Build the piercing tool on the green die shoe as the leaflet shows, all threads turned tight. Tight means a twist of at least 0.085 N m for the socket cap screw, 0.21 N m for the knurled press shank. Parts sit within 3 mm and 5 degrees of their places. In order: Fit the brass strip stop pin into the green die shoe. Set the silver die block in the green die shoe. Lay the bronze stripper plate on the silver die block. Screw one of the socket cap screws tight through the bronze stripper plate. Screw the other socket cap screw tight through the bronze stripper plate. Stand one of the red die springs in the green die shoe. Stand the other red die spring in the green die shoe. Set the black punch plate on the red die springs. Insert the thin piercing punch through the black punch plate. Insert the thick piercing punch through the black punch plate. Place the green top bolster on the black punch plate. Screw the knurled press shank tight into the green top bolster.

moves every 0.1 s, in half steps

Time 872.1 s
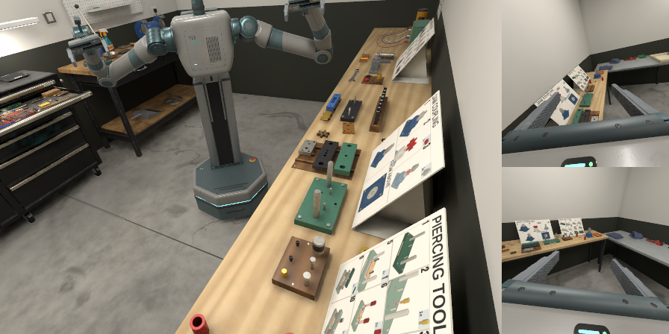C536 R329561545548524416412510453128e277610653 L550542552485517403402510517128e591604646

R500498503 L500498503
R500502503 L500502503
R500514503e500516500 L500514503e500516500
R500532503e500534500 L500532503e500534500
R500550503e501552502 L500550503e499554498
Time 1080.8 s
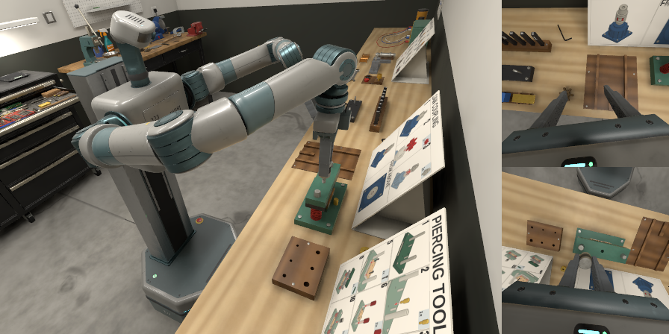C536 R540611392500600500535500594029e462562362 L558626493542590488474500404091e522580584

R516506571500448500500
R513514568500450500500
R510530553502460499500
R505546536502472499500
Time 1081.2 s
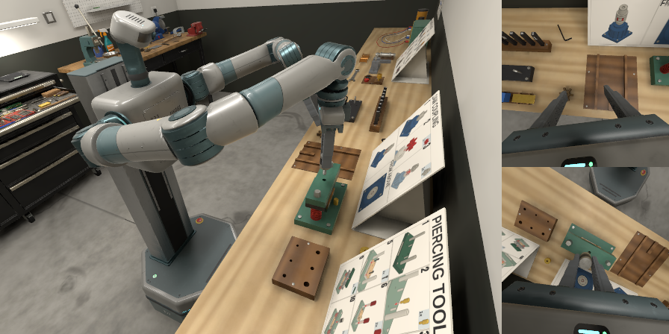C536 R543613403500600500510500600029e467563368 L559626493542590488474500404091e522580584

R500542520
R499528508
hold
hold
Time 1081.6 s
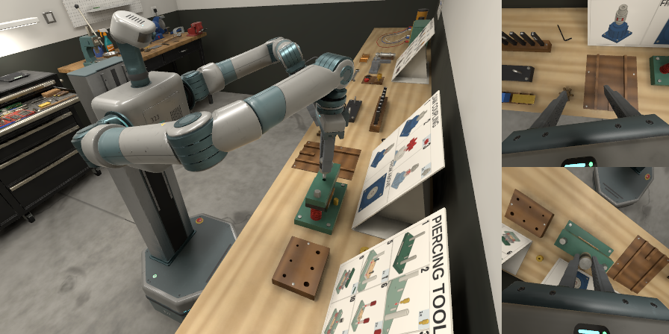C536 R543618405500600501503499600029e468567368 L559626493542590488474500404091e522580584

hold
hold
R499500498497500500500
R498504497
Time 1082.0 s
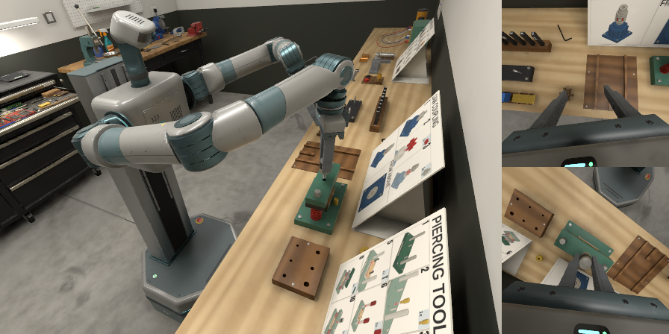C536 R544619405500600500503500600029e468567368 L559626493542590488474500404091e522580584

R498510497
R496514498
R496520498
R496526498
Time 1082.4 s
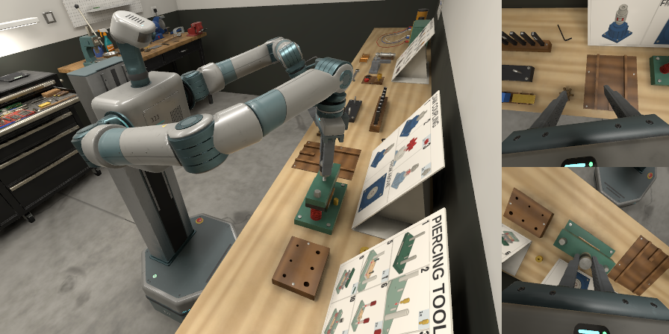C536 R544621405500600499503501600029e468568367 L559626493542590488474500404091e522580584

R497526500
R497522500
R497514500
hold
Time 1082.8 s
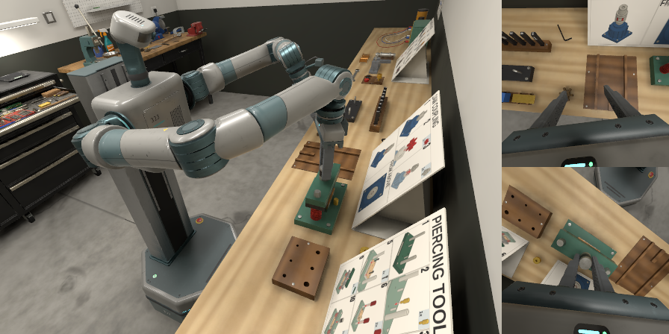C536 R544625405500600500503500600029e468570367 L559626493542590488474500404091e522580584

hold
hold
R497500500500546500500
R497500500500592500500
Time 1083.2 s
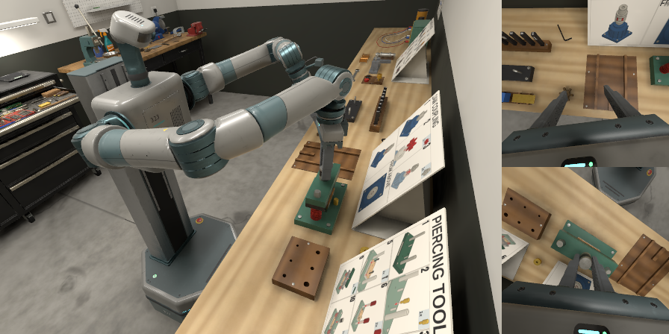C536 R544625405500600500512500599029e468570367 L558626493542590488474500404091e522580584

R497500500499634498500
R497500500499650498500e499486506
R497500500499658498500
R497500500499660498500
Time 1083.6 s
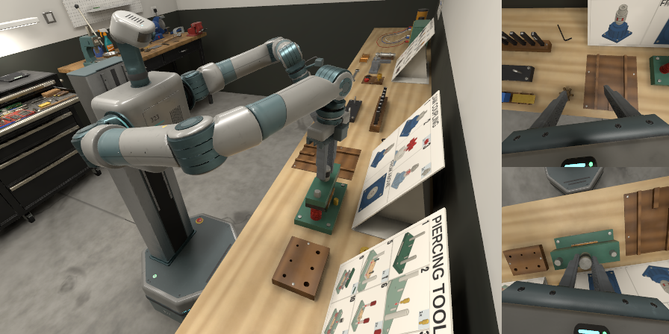C536 R544625405500600500577500564029e468568367 L558626493542590488474500404091e522580584

R497500500499660498500
R497500500499660498500
R497500500499660498500
R497500500499662498500e498482507
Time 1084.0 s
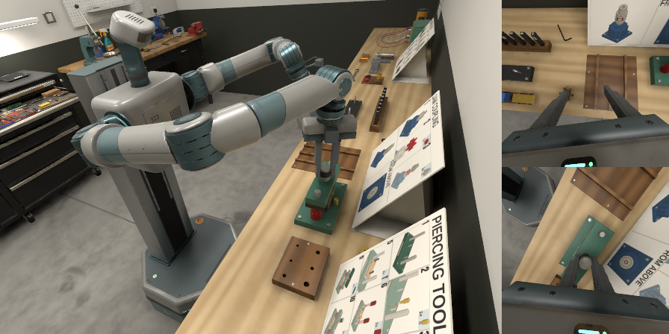C536 R544625405500600500599500486029e467566367 L558626493542590488474500404091e522580584

R497500500499662498500
R497500500499662498500
R497500500499660498500
R497500500499660498500
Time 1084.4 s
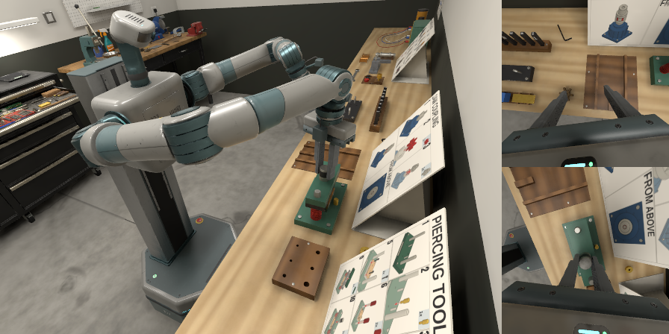C536 R544625405500600500556500417029e467563368 L558626493542590488474500404091e522580584

R497500500499660498500
R497500500499662498500e502480513
R497500500500662500500
R497500500500662500500
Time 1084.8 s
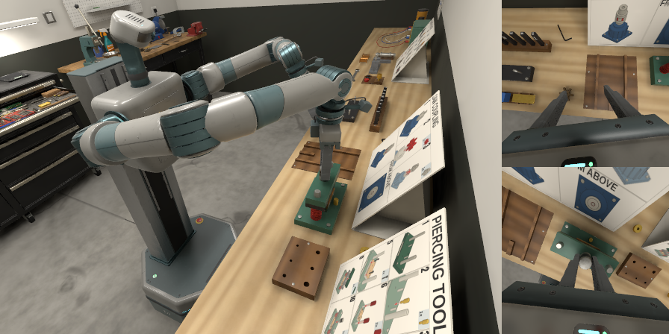C536 R544625405500600500476500403029e466560368 L558626493542590488474500404091e522580584

R497500500500660500500e500474517
R497500500500660500500
R497500500500660500500
R497500500500662500500
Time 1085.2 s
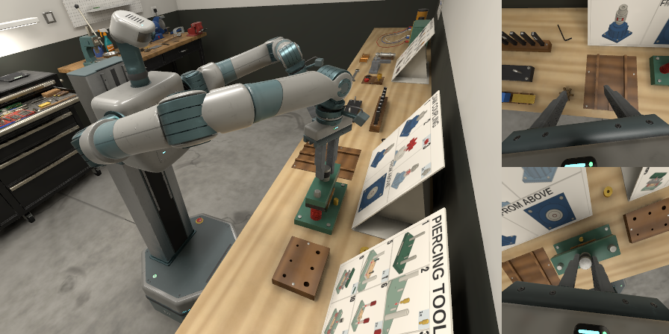C536 R544625405500600500412500453029e465555370 L558626493542590488474500404091e522580584

R497500500500662500500
R497500500500662500500
R497500500500660500500
R497500500500654500500
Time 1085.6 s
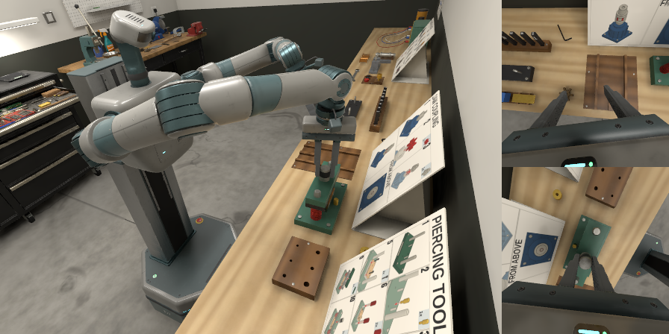C536 R544625405500600500406500534029e464551372 L558626493542590488474500404091e522580584

R497500500500614500500
R497500500500570500500
hold
hold
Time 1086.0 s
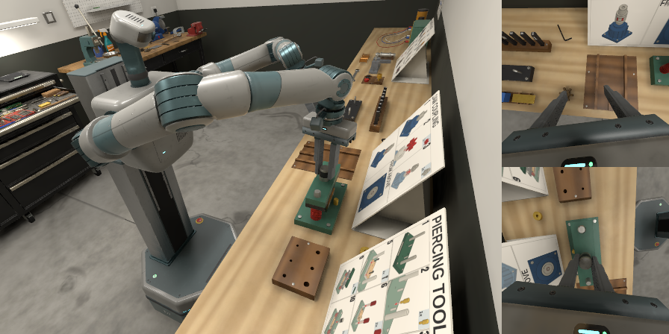C536 R544625405500600500426500568029e464549374 L558626493542590488474500404091e522580584

hold
hold
R497500500500500500510
R497500500500498500507
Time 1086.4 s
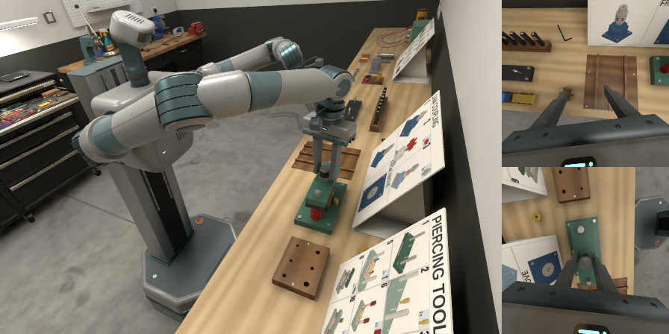C536 R544625405500600500427500569039e464549374 L558626493542590488474500404091e522580584

hold
hold
R496498498500492500500
R496498498500454500500
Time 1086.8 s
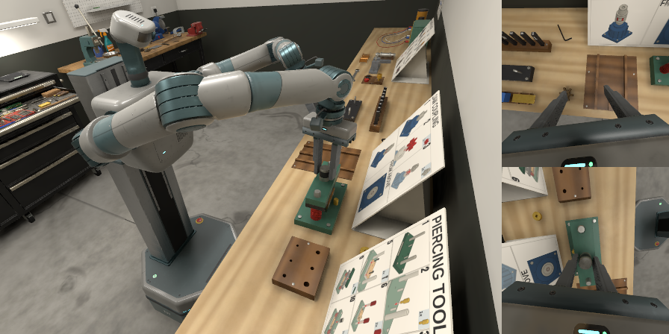C536 R544626405500600500426500567036e464549374 L558626493542590488474500404091e522580584

R496498498500408500500
R497498500500370500500
R497498500500352500500
R497498500500344500500e508530491
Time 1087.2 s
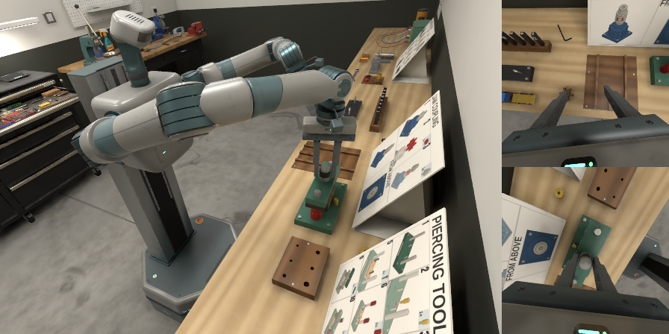C536 R544626405500600500401500510036e465552372 L558626493542590488474500404091e522580584

R497498500500340500500
R497498500500340500500
R496500498500340500500
R496498498500340500500
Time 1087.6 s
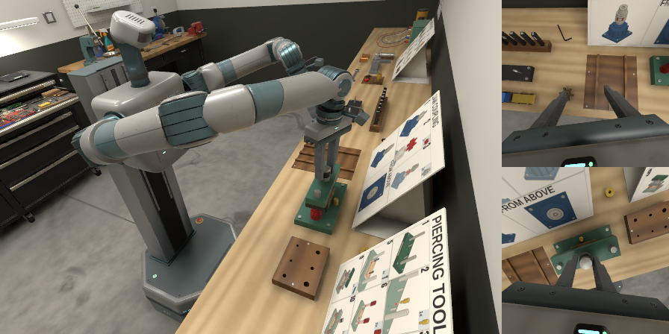C536 R544626405500600499425500433036e465556370 L558626493542590488474500404091e522580584

R496498498500340500500
R497498500500338500500
R497498500500338500500
R497500500500338500500
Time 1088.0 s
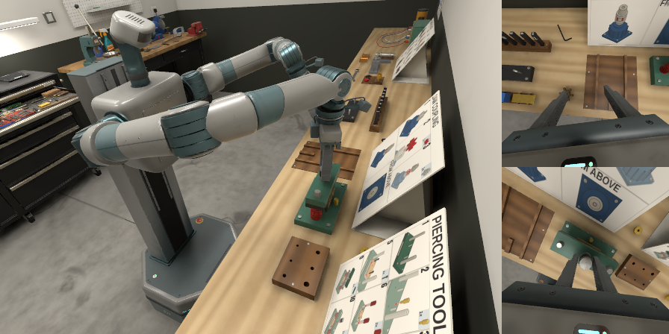C536 R544626405500600499500499400036e466560368 L558626493542590488474500404091e522580584

R497498500500340500500e509522498
R497498500500340500500
R497498500501340502500
R497498500501340502500
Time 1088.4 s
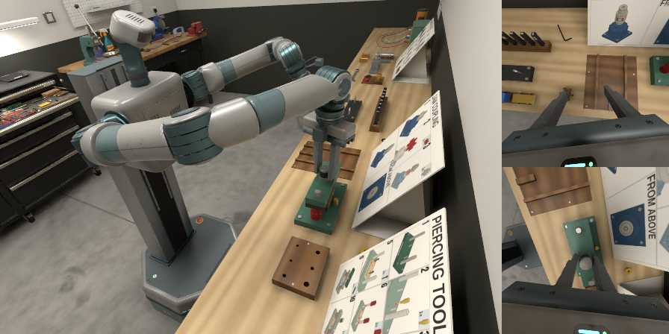C536 R544626405500600500574500433036e467563367 L558626493542590488474500404091e522580584

R499498498500340500500
R497498500500338500500
R496500498500338500500
R496498498500338500500
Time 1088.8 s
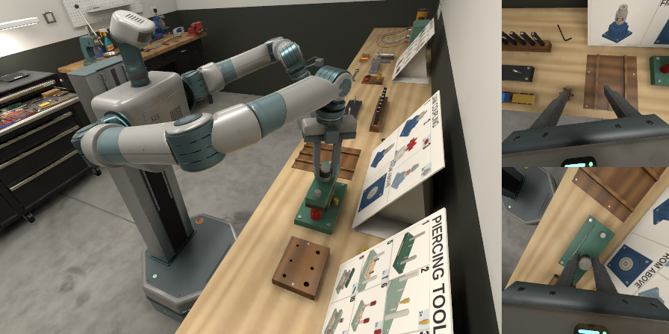C536 R544626405500600500600500510036e467566367 L558626493542590488474500404091e522580584

R496498498500340500500
R496498498498340501500
R497498500498340501500e504512505
R497498500500340500500
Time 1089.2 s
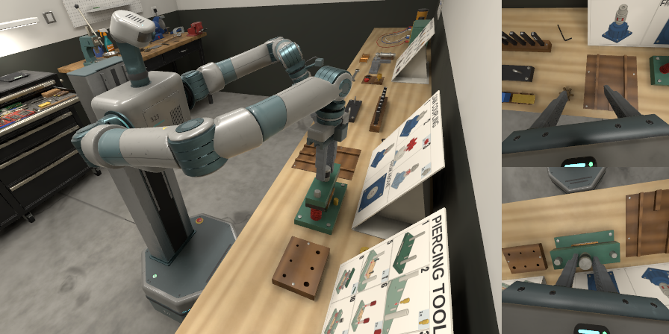C536 R544626405500600500560500580036e468569366 L558626493542590488474500404091e522580584

R497498500500346500500
R497498500500386500500
R497498500500430500500
hold
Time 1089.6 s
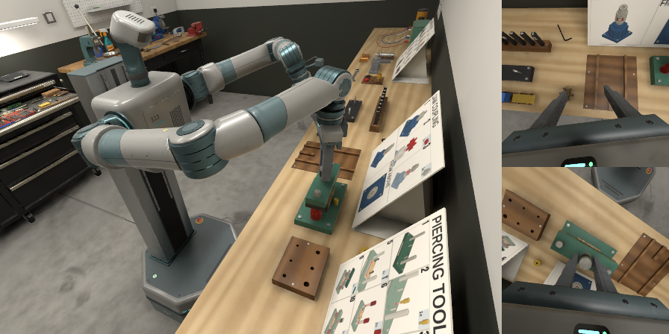C536 R544625405500600500506500600036e468570366 L558626493542590488474500404091e522580584

R497500500500488500464
hold
hold
hold
R497498500500508500500
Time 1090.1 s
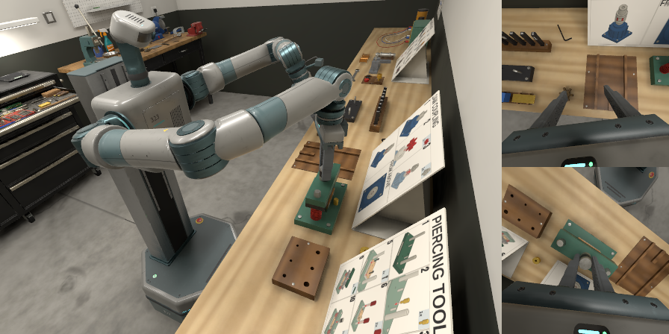C536 R544626405500600500503500600029e468570366 L558626493542590488474500404091e522580584

R497498500500546500500
R497498500500592500500
R497498500500630500500
R497498500500650500500
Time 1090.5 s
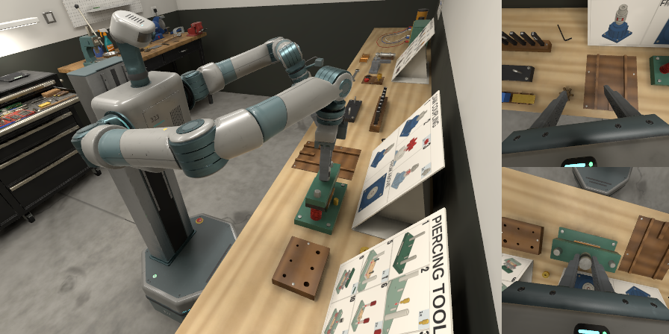C536 R544626405500600500545500589029e468570367 L558626493542590488474500404091e522580584

R497498500499658498500
R497498500499660498500e500484507
R497498500499660498500
R497498500499660498500
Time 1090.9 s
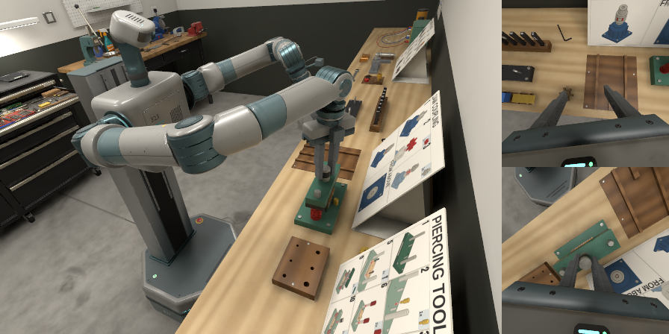C536 R544626405500600500596500527029e468568367 L558626493542590488474500404091e522580584

R497498500499660498500
R497498500499660498500
R497498500499662498500e499480508
R497498500499662498500
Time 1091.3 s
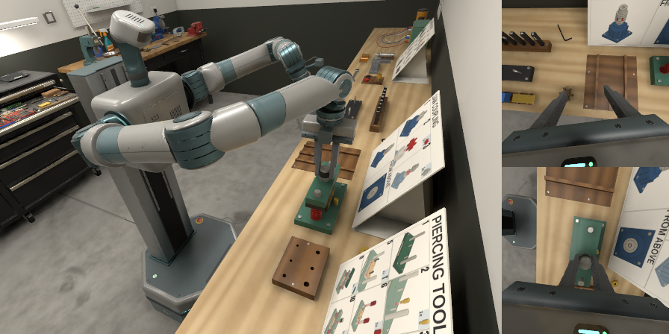C536 R544626405500600500585500447029e467565367 L558626493542590488474500404091e522580584

R497498500499662498500
R497498500499660498500
R497498500499660498500
R497498500499660498500
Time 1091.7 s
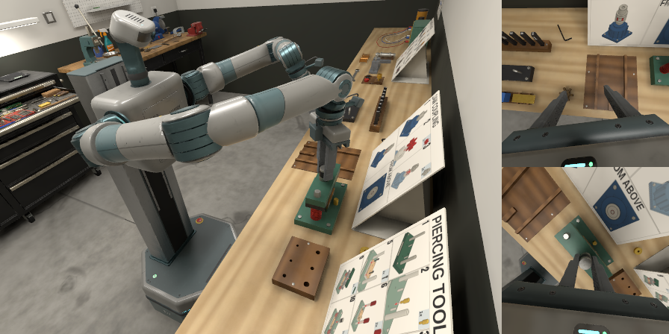C536 R544626405500600500517500402029e466562368 L558626493542590488474500404091e522580584

R497498500499662498500
R497498500497662500500e500478517
R497498500498662501500
R497498500500660500500
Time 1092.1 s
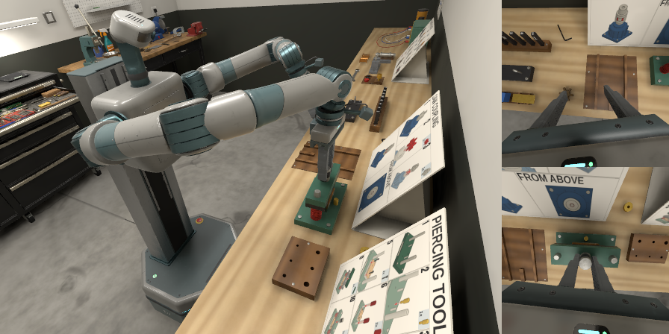C536 R544626405500600500438500421029e466559369 L558626493542590488474500404091e522580584

R497498500498660501500e498472521
R497498500500660500500
R497498500500662500500
R497498500500662500500
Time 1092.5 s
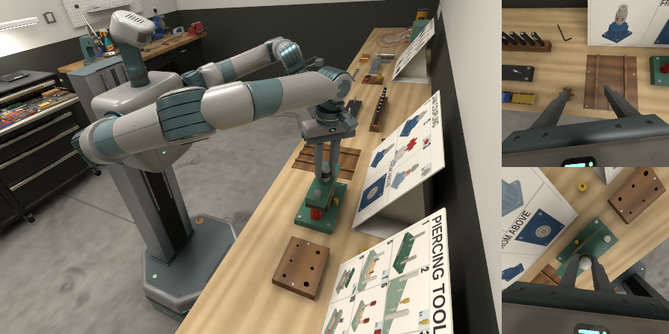C536 R544626405500600500400500493029e465554371 L558626493542590488474500404091e522580584

R497500500500662500500
R497498500500654500500
R497498500500614500500
R497498500500570500500
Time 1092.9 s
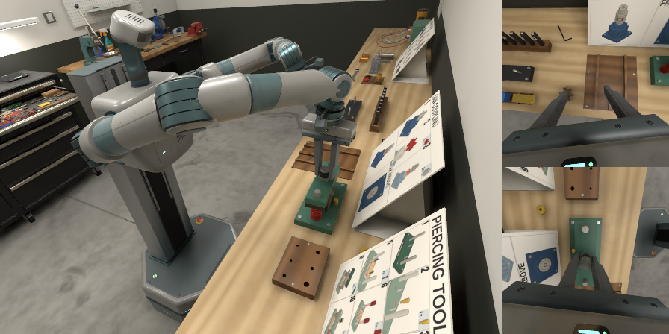C536 R544626405500600500421500562029e464550373 L558626493542590488474500404091e522580584

hold
hold
hold
hold
hold
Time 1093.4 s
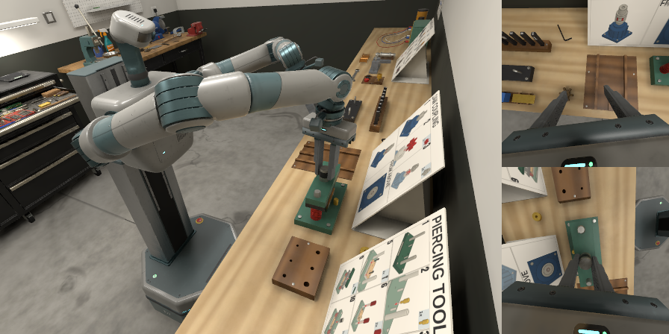C536 R544626405500600500427500568029e464549374 L558626493542590488474500404091e522580584

R497498500500500500510
R497498500500500500507
R496498498500492500500
R496498498500454500500
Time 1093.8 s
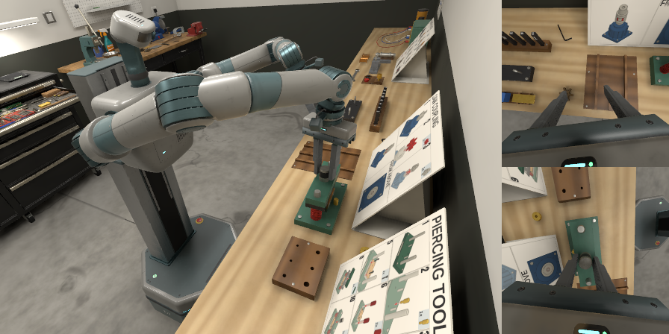C536 R544626405500600500427500568036e464549374 L559626493542590488474500404091e522580584

R496498498500408500500
R496500498500370500500
R497500500500350500500
R497500500500344500500
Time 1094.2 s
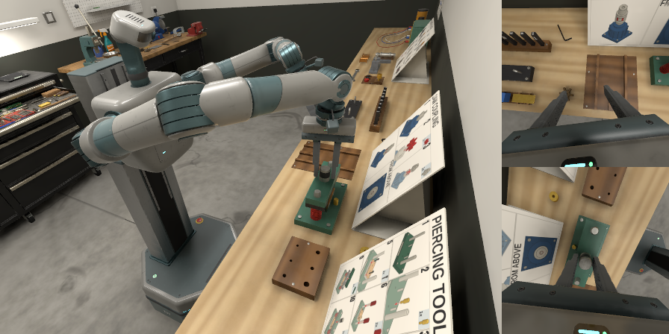C536 R544626405500600500402500520036e465552372 L558626493542590488474500404091e522580584

R497498500500340500500
R497498500500340500500
R497498500500340500500e509528496
R496498498500340500500
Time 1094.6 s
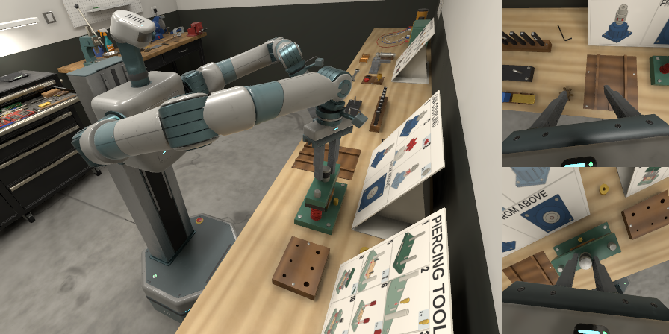C536 R544626405500600500419500441036e466557370 L558626493542590488474500404091e522580584

R496498498500340500500
R496498498500338500500
R497498500500338500500
R497500500500338500500
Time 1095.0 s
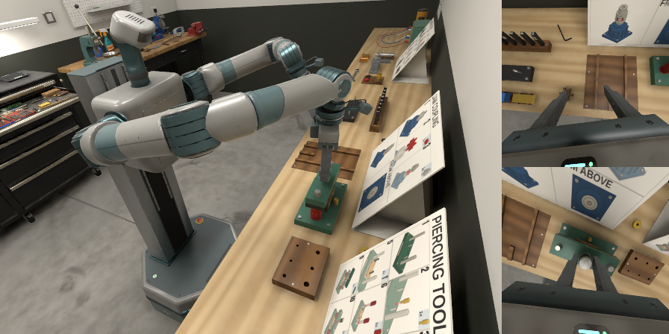C536 R543626405500600500489500401036e466561368 L558626493542590488474500404091e522580584

R497498500500340500500
R497498500500340500500
R497498500500340500500
R497498500500340500500e510518503
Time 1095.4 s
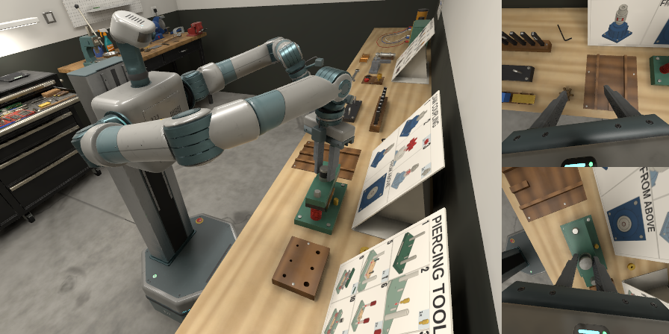C536 R544626405500600500566500425036e467564367 L558626493542590488474500404091e522580584

R497498500500338500500
R496498498498338501500
R496498498500338500500
R497498500500340500500
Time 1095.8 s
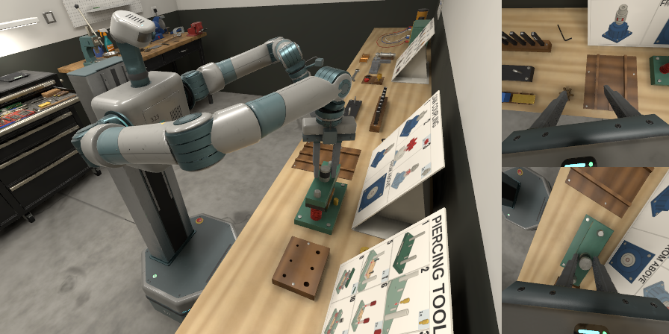C536 R544626405500600499600500500036e467567367 L558626493542590488474500404091e522580584

R497498500500340500500
R497498500498340501500
R497498500498340501500
R497498500498340501500
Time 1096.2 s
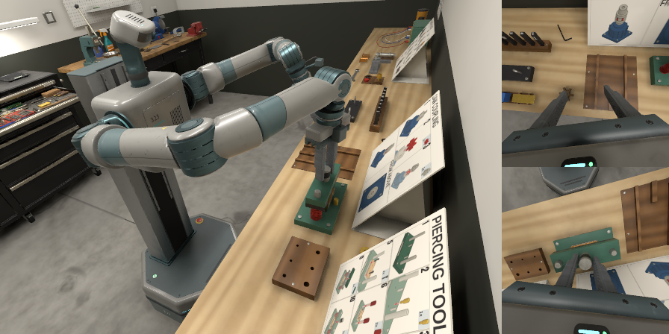C536 R544626405500600499568500574036e468569366 L558626493542590488474500404091e522580584

R497498500501346502500
R497498500501384502500
R496500498500430500500
hold
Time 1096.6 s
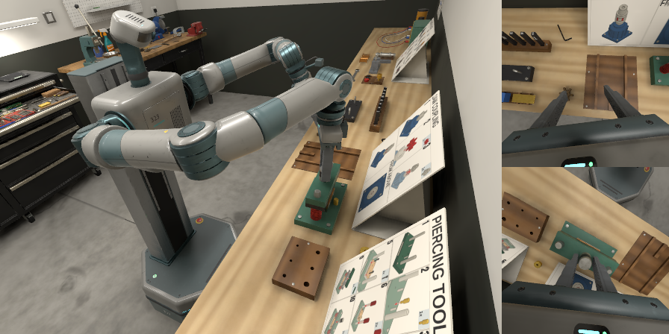C536 R544626405500600500507500600036e468571366 L559626493542590488474500404091e522580584

R497498500500490500464
hold
R497496500500500500500
hold
R497496500500508500500
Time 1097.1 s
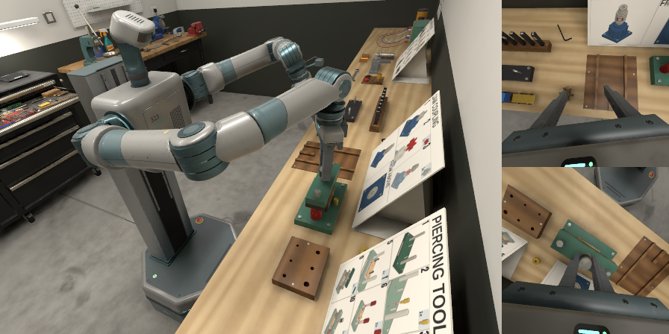C536 R544626405500600500503500600029e468571366 L558626493542590488474500404091e522580584

R497498500500546500500e502492506
R497498500500592500500
R497498500500630500500
R497498500499648498500
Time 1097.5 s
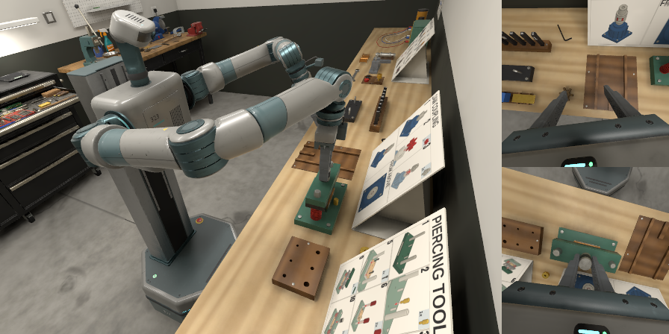C536 R544626405500600500546500589029e468570366 L558626493542590488474500404091e522580584

R497498500499656498500
R497498500499660498500
R497498500499660498500
R497498500499660498500
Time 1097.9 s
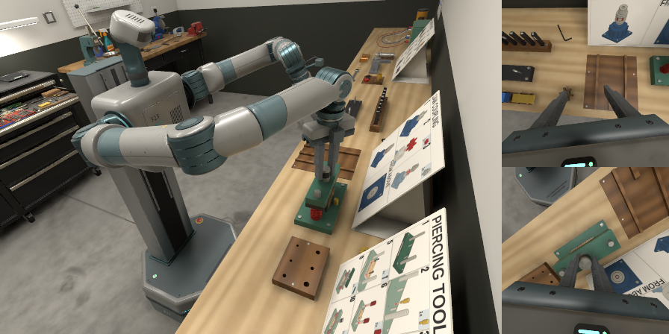C536 R544626405500600500596500527029e468568367 L559626493542590488474500404091e522580584

R497498500499660498500e499482508
R497498500499662498500
R497498500499662498500
R497498500499662498500
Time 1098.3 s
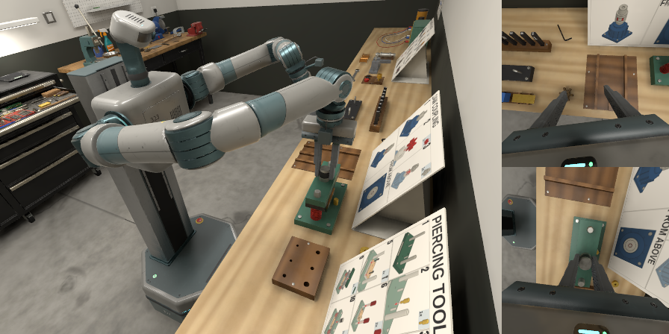C536 R544626405500600500585500447029e467565367 L558626493542590488474500404091e522580584

R497498500499660498500
R497498500499660498500
R497498500499660498500
R497498500499662498500e500476513
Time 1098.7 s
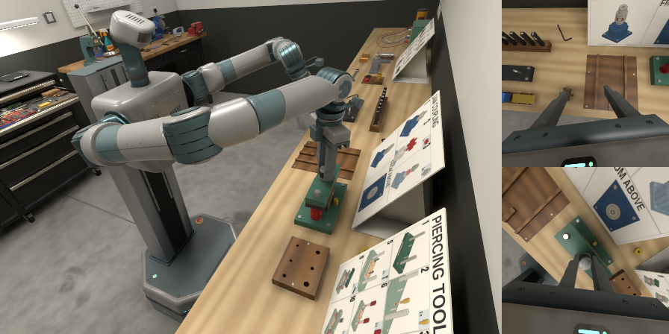C536 R544626405500600500517500402029e467563368 L558626493542590488474500404091e522580584

R497498500499662498500
R497498500499662498500
R497498500500660500500
R497498500500660500500
